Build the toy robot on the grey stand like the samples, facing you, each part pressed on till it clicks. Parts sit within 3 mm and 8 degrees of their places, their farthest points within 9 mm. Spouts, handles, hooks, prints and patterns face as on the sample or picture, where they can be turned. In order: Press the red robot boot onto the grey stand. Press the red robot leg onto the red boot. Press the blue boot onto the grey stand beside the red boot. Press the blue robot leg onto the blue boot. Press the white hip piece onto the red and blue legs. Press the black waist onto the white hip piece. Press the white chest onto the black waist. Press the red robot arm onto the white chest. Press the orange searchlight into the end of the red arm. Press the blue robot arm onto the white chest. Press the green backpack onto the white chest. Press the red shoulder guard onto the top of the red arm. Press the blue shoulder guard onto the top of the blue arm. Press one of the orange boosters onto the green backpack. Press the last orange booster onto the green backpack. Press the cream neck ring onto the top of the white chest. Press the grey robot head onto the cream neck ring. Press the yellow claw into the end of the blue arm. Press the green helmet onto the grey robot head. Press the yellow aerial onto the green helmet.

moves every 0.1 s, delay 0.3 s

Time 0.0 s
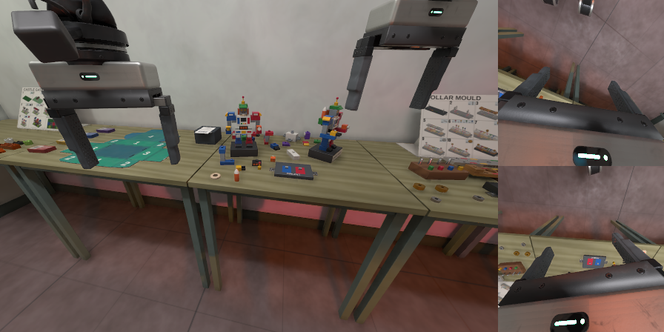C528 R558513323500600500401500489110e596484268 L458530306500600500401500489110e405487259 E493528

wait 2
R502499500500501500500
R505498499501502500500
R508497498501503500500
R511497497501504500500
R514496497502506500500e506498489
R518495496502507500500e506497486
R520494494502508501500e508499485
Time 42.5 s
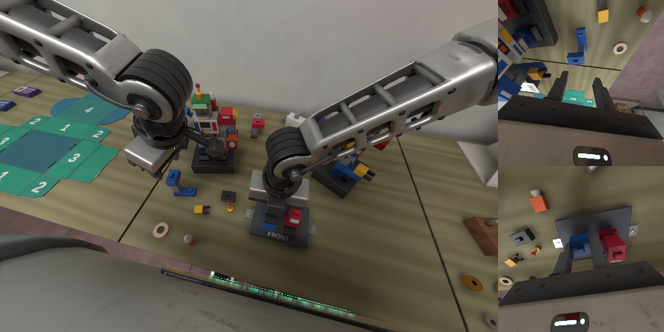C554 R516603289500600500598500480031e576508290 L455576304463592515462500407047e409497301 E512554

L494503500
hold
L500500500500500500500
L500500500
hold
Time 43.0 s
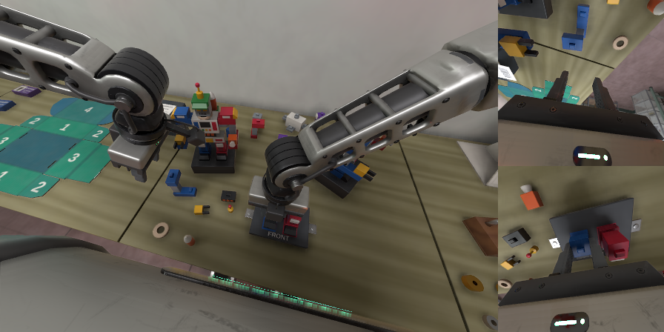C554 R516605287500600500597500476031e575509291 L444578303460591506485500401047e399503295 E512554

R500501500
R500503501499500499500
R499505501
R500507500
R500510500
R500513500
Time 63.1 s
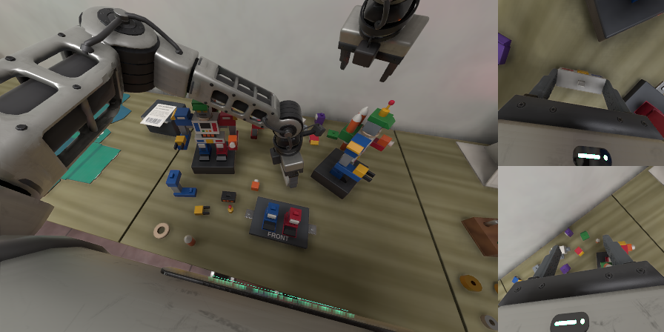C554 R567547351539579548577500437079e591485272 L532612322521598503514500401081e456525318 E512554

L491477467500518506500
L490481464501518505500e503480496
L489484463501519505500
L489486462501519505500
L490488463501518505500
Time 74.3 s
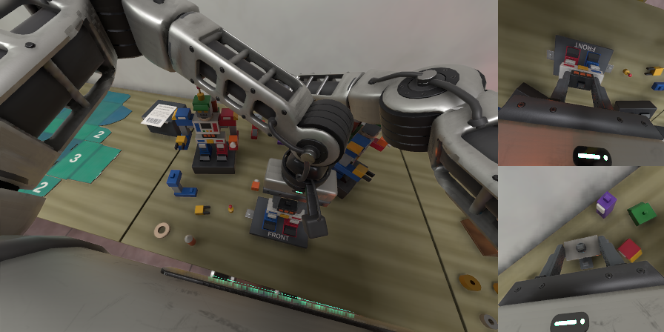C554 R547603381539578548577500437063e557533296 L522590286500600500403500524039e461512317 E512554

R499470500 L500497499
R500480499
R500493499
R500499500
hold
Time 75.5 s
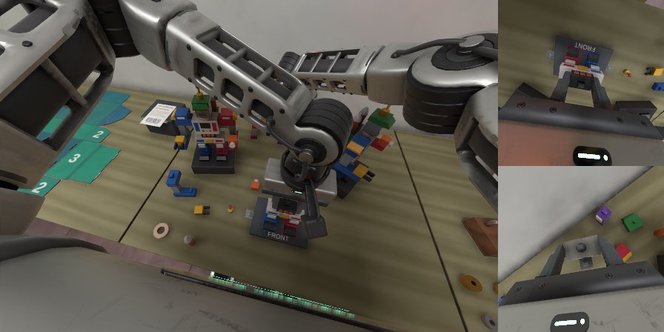C554 R547592381539579547577500437063e560526295 L521589285500600500403500524039e460512316 E512554

R500501500500498500500 L499499500
R499500501500492500500 L500492500501500500500
R498499501501486500500e521496498 L499484502501499500500
R496498496500483501500 L496479509500493500500
R493497490500483501500 L493476517499486500494
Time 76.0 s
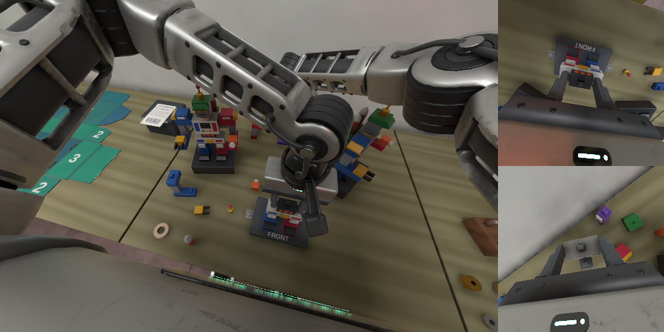C554 R547592381539579548578499437063e560526296 L521588285500600499403501524047e459512316 E512554

R490495487500483500500 L490478523499482501500
R490495485500482500500 L488482527499482500500
R490495485500482500500 L487486530499482500500
R490495485500482500500 L487487531500482500500e479491497
R490495485500481500500 L487487530500482500500
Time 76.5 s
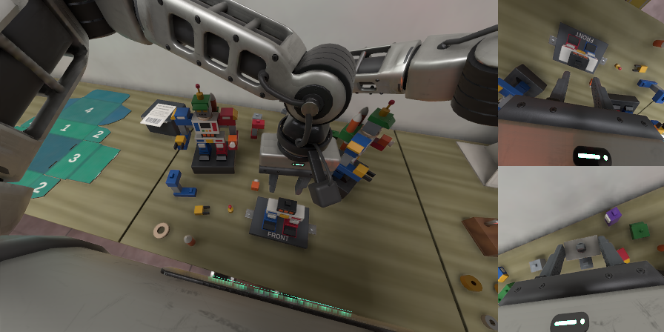C554 R544591377523579557593500463063e573521294 L519577292500600499400500507041e452506316 E512554

R490496484500481500500 L487487530499482500500
R490496484500481500500 L487487530499482500500
R490495484500481500500e514490492 L487487531499482500500
R490495484500482500500e513491492 L487487530499482500500
R490495484499482500500 L486487531500482500500
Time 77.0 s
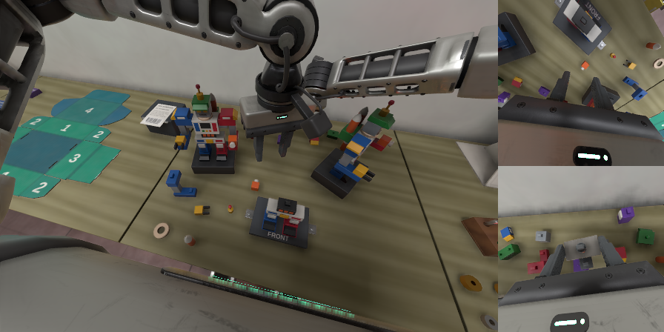C554 R539589370504579562600500494063e585516289 L512571307501600498403501477041e440503315 E512554

R490496484499481500500 L487487531500482500500
R490495484500481500500 L487487530500482500500
R490495483500482500500 L487487530499482499500
R491495482500482500500 L487487531499482499500
R491495482500481500500 L487488531500483500500
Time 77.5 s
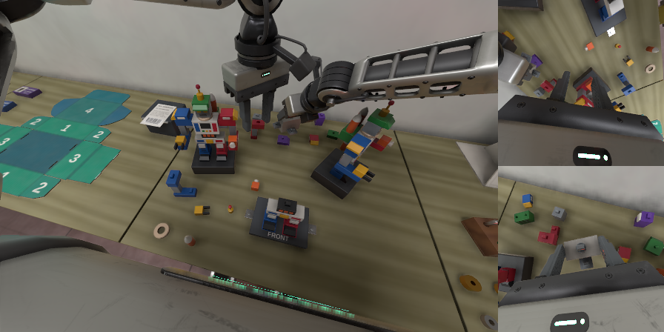C554 R533586361483579559596500528063e592512285 L505564323502600497416500445041e433502313 E512554

R492495482500481500500 L488490530500483500500
R492495482500481500500 L490496525500483499500
R492496482500481500500 L492501518500484499500
R492496481500481500500 L496502510500484500500
R493496481500481500500 L499501504500484500500e500495498
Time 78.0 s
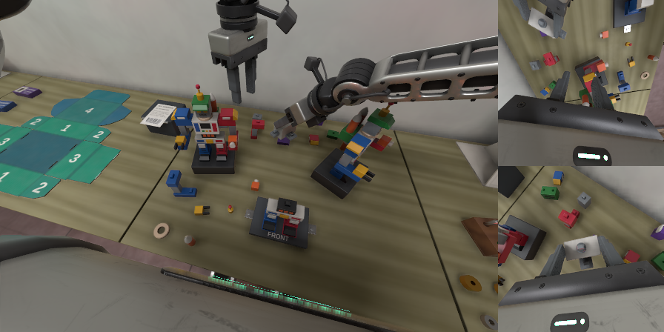C554 R528583351462579548578500562063e598511280 L498556341505600496442500419041e430502312 E512554

R494495481500481500500 L501501500501490500500
R494495480500481500500
R495495480500481500500 L500500500500499500500
R495496480500481500500
R495496481500481500500
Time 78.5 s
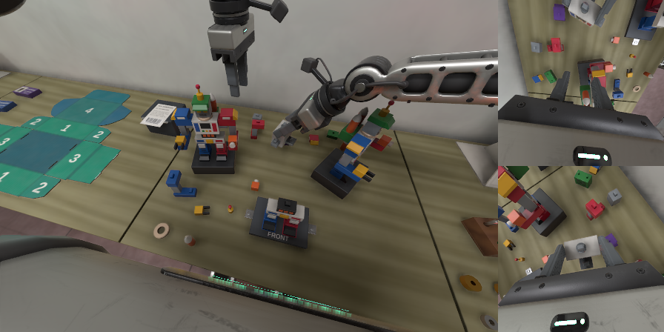C554 R524581340447579532552500585063e604516277 L496557347506600498466500406041e429501312 E512554

R495495480500481500500
R496495480500481500500
R497495480501481500500e499502501
R498496480500481500500
R498495480500481500500
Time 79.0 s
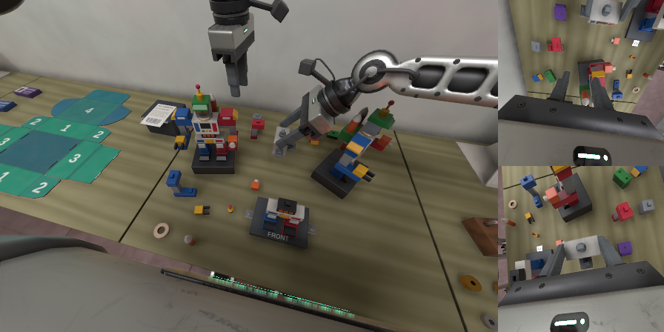C554 R521578330439579511519500598063e607522275 L496557347506600498467500406041e430501312 E512554

R498496480500481500500
R498495480500481500500
R499495480500482500500
R499496480500482500500
R500496480500481500500
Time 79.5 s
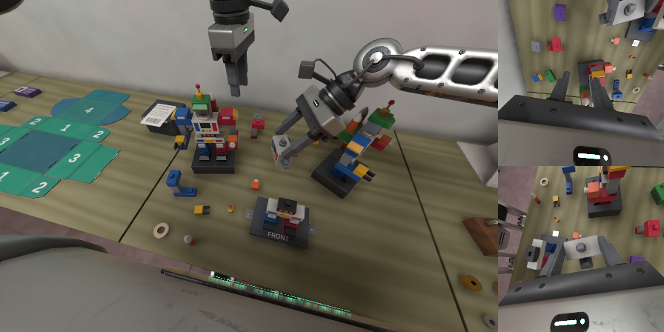C554 R520575319439579490483500599063e606523276 L496556347506600498467500406041e430501312 E512554

R500495480500481500500
R500495480500481500500
R501496480500481499500
R501495481500482499500e492495506
R501495481500482500500e492495506
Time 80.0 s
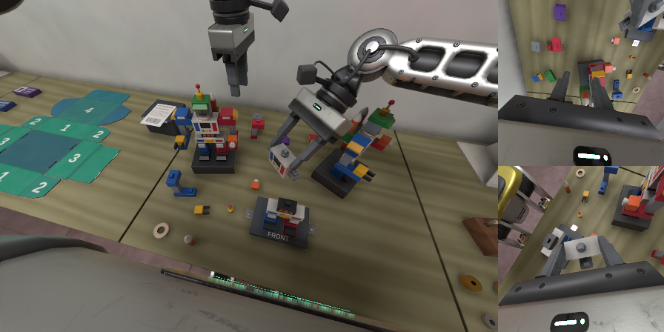C554 R520573308446579470450499587063e604524278 L496556347506600498467500406041e430501312 E512554

R501495480500481500500
R502496480500481500500
R502496480500482500500
R502496481499482500500
R501498481499481500500
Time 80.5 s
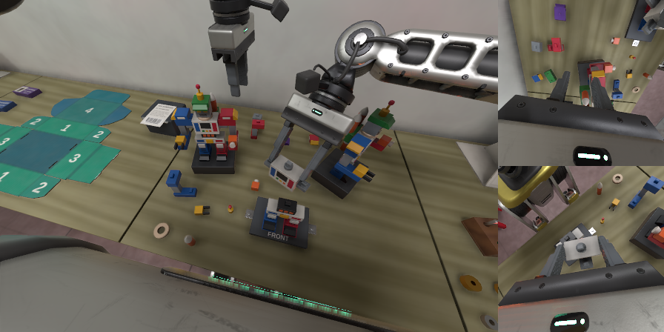C554 R520571298459579455426500567063e601523281 L496556347506600498467500406041e430501312 E512554

R501500482500482500500
R502505486500485500500
R501508492500489500500
R501507496
hold
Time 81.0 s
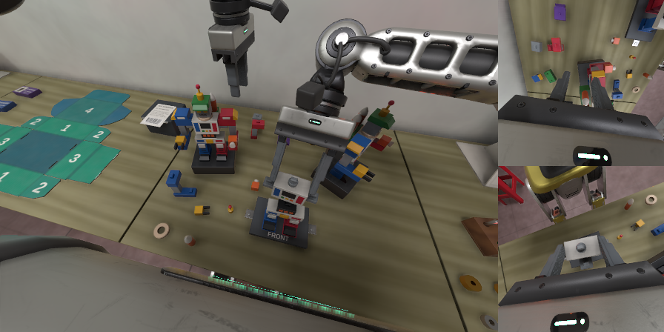C554 R521569287479579442406500534063e596523284 L496557347506600498467500406041e430501312 E512554

R500500500500500500500
Re500497500
hold
hold
hold
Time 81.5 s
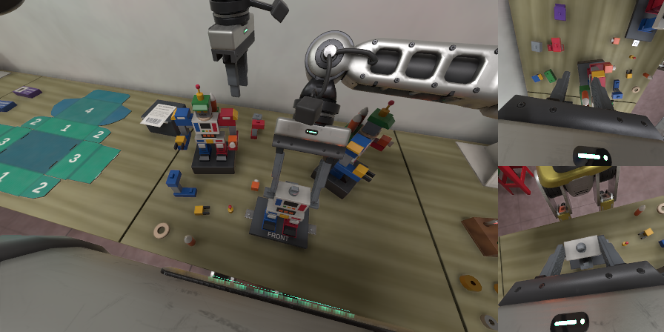C554 R522572284485579440403500525063e594524285 L496557347506600498467500406041e430501312 E512554

hold
R500502500
R499504499500500499500
R499507499
R500509500
R501511500
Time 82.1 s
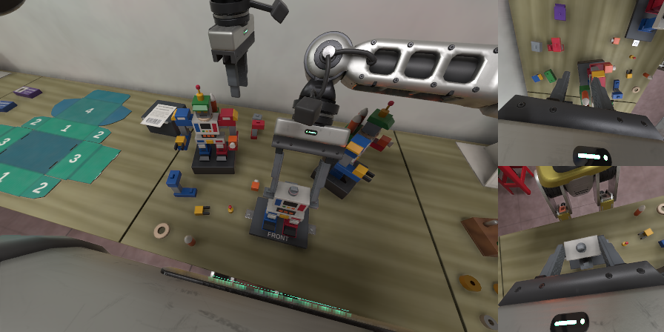C554 R522572284485579440403500525063e594524285 L496557347506600498467500406041e430501312 E512554

R500512500
R500516500
R500520500
R500517500
R500510499 L500501501
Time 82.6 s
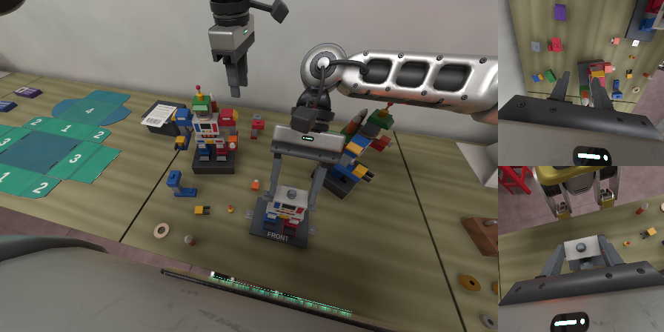C554 R521575284485579440403500524063e594526286 L496557347506600498467500406041e430501312 E512554

R500505499
R500500499
R500498500
R500497500
hold
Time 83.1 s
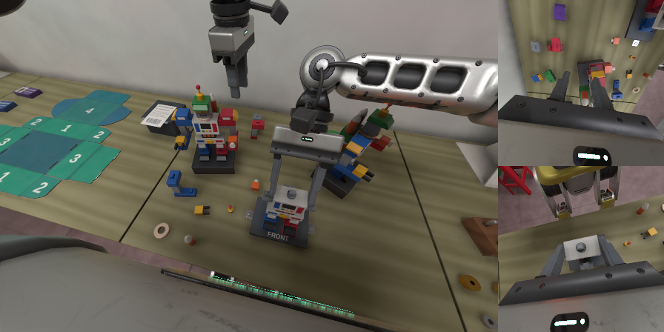C554 R521576284485578439403500524063e594527286 L496557347506600498467500406041e429501312 E512554

hold
R500497501500500500510
R500497501500500500508
hold
hold
R501496500501500500500e501492499 L503505503500497500500
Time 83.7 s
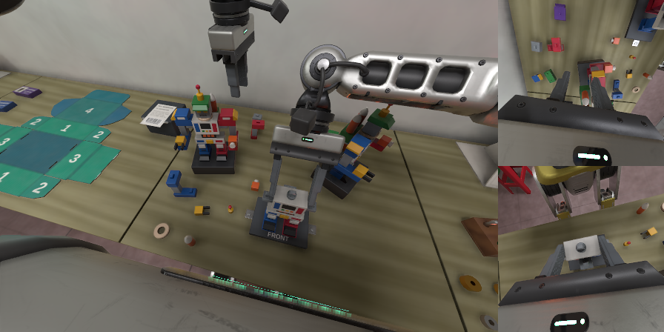C554 R521575284485579440403500524068e594526285 L496557346506600498467500406041e429501312 E512554

R501488500503500500500e502486498 L507513507500491501500
R506480506507500499466e504483496 L512523513500485502500
R514476513511500497500 L516531519500482502500
R521475520514499496500 L519537522501481501500
R524477523516499496500 L520539522501481501500
